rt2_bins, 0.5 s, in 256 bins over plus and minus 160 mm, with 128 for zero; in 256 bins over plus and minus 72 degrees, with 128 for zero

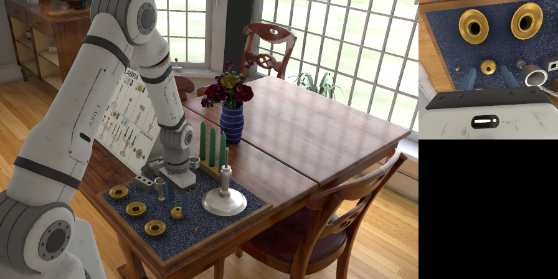R 417 288 59, 0 0 -100, -27 96 0, 58. Base. Camera 109 -573 787, 37 79 -49, 91 -41 3

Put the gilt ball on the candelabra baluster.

0 128 128 108 128 128 128 211 128 128 128
